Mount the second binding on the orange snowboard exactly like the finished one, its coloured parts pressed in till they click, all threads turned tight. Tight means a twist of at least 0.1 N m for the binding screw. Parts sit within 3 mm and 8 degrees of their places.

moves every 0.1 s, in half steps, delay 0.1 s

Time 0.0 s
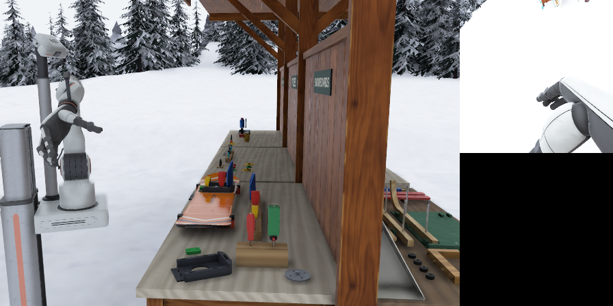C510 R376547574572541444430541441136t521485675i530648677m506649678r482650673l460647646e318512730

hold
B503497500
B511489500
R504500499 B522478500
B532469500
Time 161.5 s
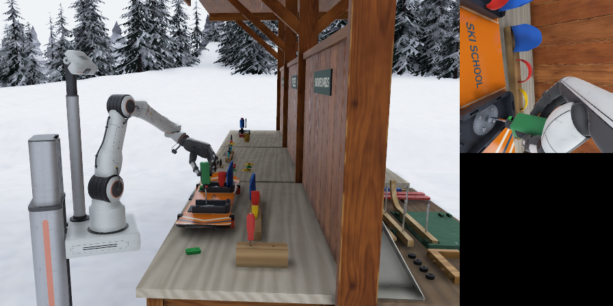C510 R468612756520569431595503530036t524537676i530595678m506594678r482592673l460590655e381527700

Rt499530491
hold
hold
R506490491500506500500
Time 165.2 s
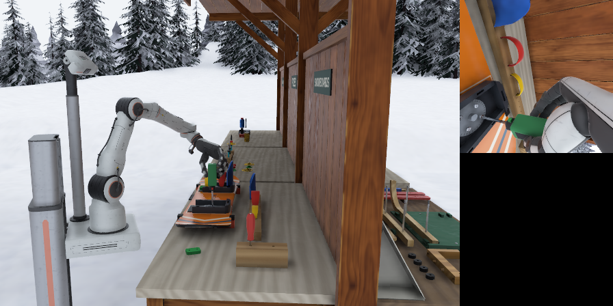C510 R479613745500569428600503503036t520536677i529593678m506593678r482593673l461592655e390531706

R498514498
R497520496
R497524495i500485496l502498499
Rt507533490i500486496m500492497l501498499
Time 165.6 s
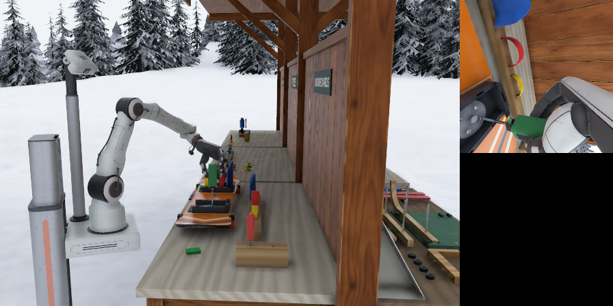C510 R479614746501569427600502504036t516535677i529592677m506593678r482594673l460593655e390531707

hold
Rl501499500
hold
hold
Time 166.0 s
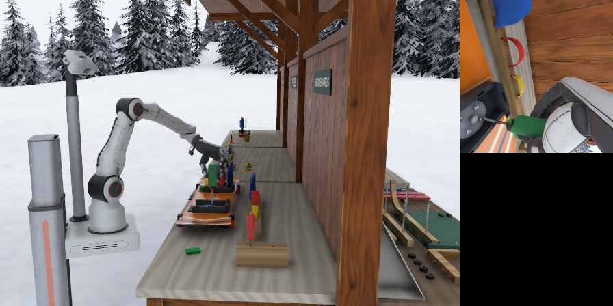C510 R479614746501569427600502504036t517535676i529592677m505593677r482593673l460593655e390531707

hold
hold
hold
hold
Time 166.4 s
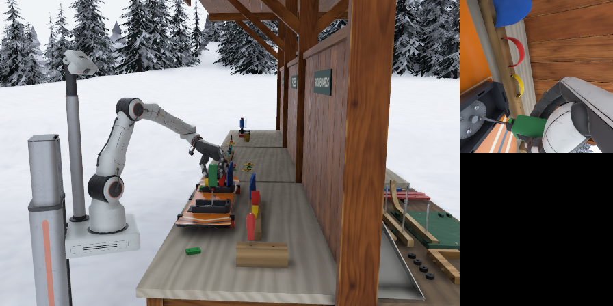C510 R479614746501569427600502504036t517535676i529592677m505593677r482594673l460593655e390531707

hold
hold
hold
hold
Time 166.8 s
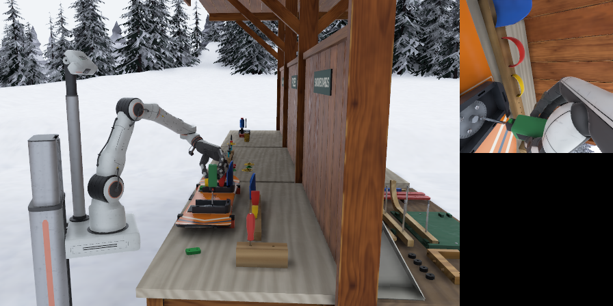C510 R479614746501569427600502504036t518535676i529592677m505593677r482593673l460593655e390531707

hold
hold
hold
hold
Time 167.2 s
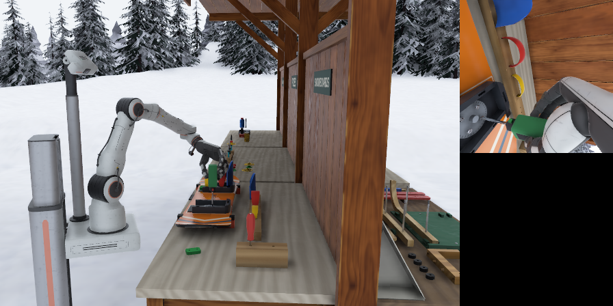C510 R479615746501569427600503504036t518535676i529592677m505593677r482593673l460593655e390531707

hold
hold
hold
hold
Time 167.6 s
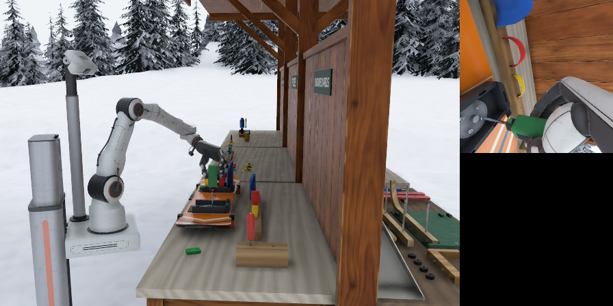C510 R479615745501569427600503504036t517535676i529591677m505593677r482594673l461593655e390531707

hold
Ri500489497m500493498r500496499l500498500
hold
R497506496
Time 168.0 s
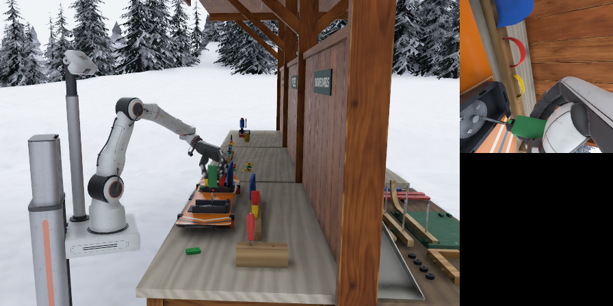C510 R479615745502569427600502506036t516533677i529590677m506592677r482593673l461593655e390531706

R496498499500500502500t510535490m500494499
R492492500500494502500
R492490500502490500500
R491490498502486500500
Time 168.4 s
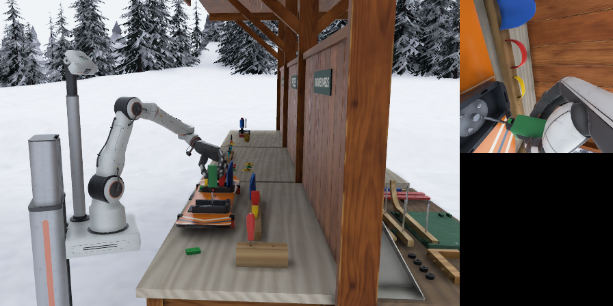C510 R478615746507569428599503512036t519535677i529592677m505593677r482593673l461592655e387529704

R493492497500484500500
R494492499500484500500t505533490i500485496m501492497
R494492499500484500500
R496488499502484498500t502531491i499483495r500496499
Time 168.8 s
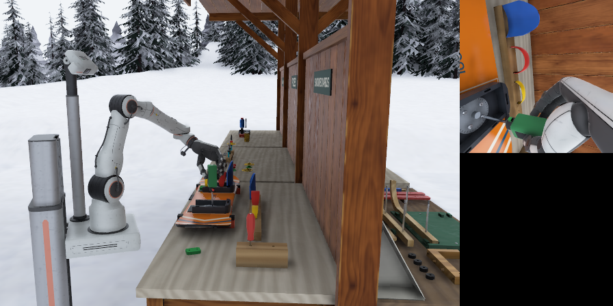C510 R478614746516569429597504525036t522537676i530594678m506594678r482593673l461592655e384527698

R495484497502490498500
R497484496500496500500
hold
Rt500531491
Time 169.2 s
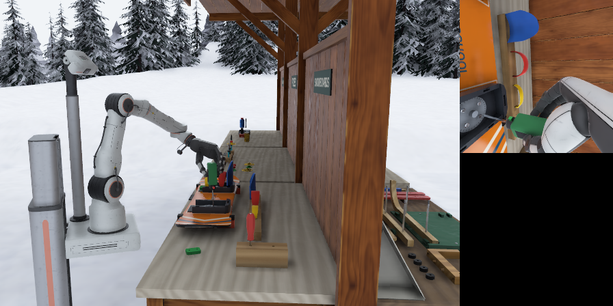C510 R478611746520569430595503530036t522537676i529594678m506594678r482592673l461591655e382526696

hold
R497496496
R500492500500502500500t499530491
R503486505500506500500
R504482509500512500500
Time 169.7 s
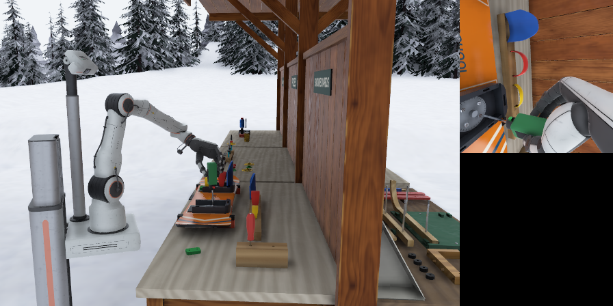C510 R478611746519569430595503530036t522537676i529594678m506594678r482592673l461591655e382526696

R504480511500514498500
R505478513500514498500t498530491m500491497r501496499
R502482512500512500500
R504484509500512500500
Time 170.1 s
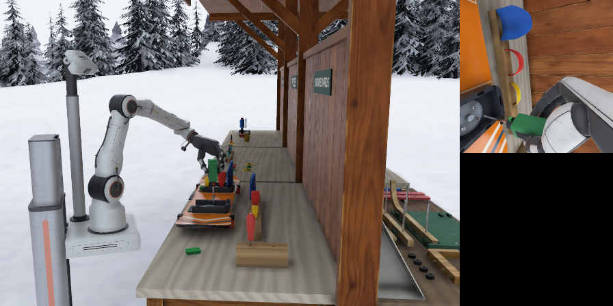C510 R478607749513569429598503520036t522537676i529594678m506594678r482592673l461591655e385528701

R504486509500512500500
R504486511500512500500
R504488511498510500500t497530491l501499500
R504488511498510500500
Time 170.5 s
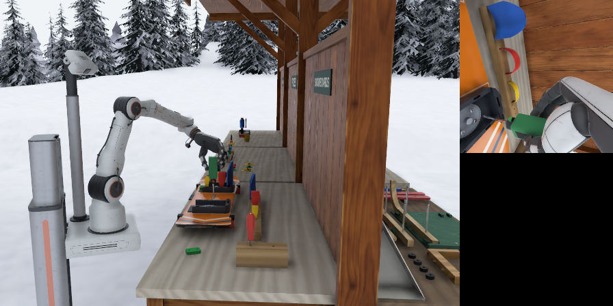C510 R479605751506569428599503511036t521537676i529594678m506594678r483593673l461591655e388530706

R502488510500510500500
R502488508500510498500
hold
hold
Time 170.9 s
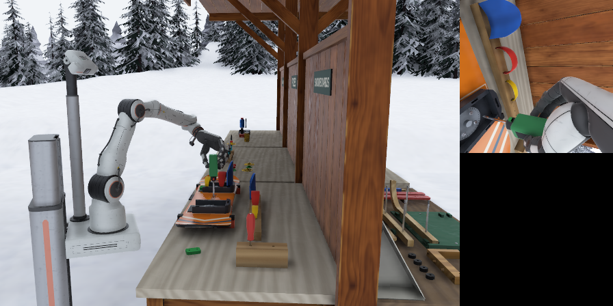C510 R480603754500569427600503503036t521536676i529594678m506594678r483593673l461592655e391533711

hold
Rt496530491i500483495
hold
hold
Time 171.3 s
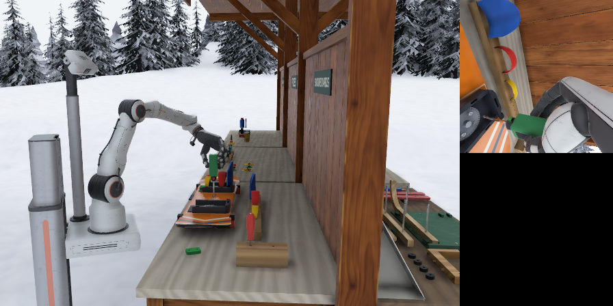C510 R479603754500569427600503503036t520536676i529594678m506594678r483593673l461592655e391533711

R497510505
R492526512500500502500
R491534514
R492530512
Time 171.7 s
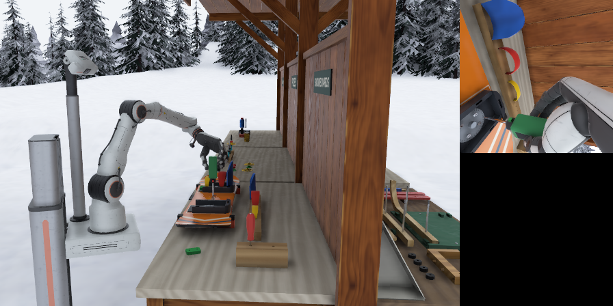C510 R478608757499569427600504503036t520536676i529593678m506594678r483593673l461592655e392535713

R498522500
R501514494
R502504491
R499498496t496531490
